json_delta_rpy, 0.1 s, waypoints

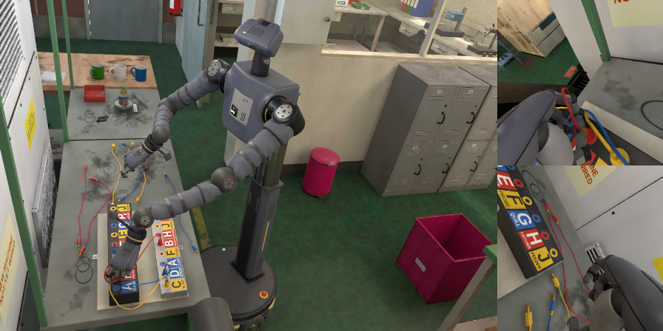R 494 -186 157, 2 -25 -97, 100 4 1, 35, tips 15 12 111, 15 81 112, 6 44 74, -10 40 66, -22 39 60. L 737 210 73, 9 -14 -99, -79 -61 1, 0, tips 18 -35 105, 24 -55 106, 7 -44 69, -10 -41 61, -21 -40 55. Base. Camera 1098 1163 1237, -57 -61 -55, -79 60 14

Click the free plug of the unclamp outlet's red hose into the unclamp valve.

{"right": {"position": {"x": 4.8, "y": 0.1, "z": -2.8}, "rotation": {"roll": -0.1, "pitch": 0.5, "yaw": 0.0}, "thumb": {"thumb_x": -0.3, "thumb_y": 0.1, "thumb_z": 0.1}, "index": {"index_x": 0.0, "index_y": -0.2, "index_z": 0.0}, "middle": {"middle_x": 0.0, "middle_y": 0.0, "middle_z": 0.1}, "ring": {"ring_x": 0.0, "ring_y": 0.0, "ring_z": -0.4}, "little": {"little_x": 0.2, "little_y": -0.1, "little_z": 0.0}}, "left": {"position": {"x": -2.3, "y": 0.3, "z": -15.9}, "rotation": {"roll": 0.2, "pitch": 1.2, "yaw": 0.0}, "thumb": {"thumb_x": 0.7, "thumb_y": -12.1, "thumb_z": -5.1}, "index": {"index_x": -2.7, "index_y": 10.7, "index_z": -5.0}, "middle": {"middle_x": 0.0, "middle_y": 0.0, "middle_z": -0.6}, "ring": {"ring_x": -0.1, "ring_y": -0.6, "ring_z": -0.5}, "little": {"little_x": 0.3, "little_y": 0.0, "little_z": -0.1}}, "base": {"forward": 0.1, "left": 0.0, "turn_left": 0.0}}
